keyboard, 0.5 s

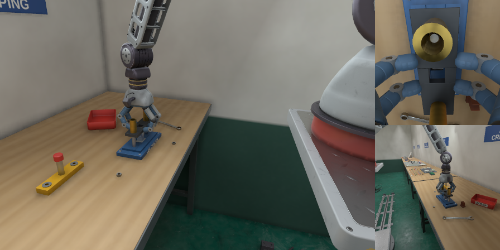R -151 351 759, 0 100 0, -97 0 25, 38, tips 18 -28 132, 18 26 130, -18 27 130, -18 -27 131. Base. Camera 416, 2 40 92, 100 -4 0

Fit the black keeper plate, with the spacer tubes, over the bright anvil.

> d1 f19 x15
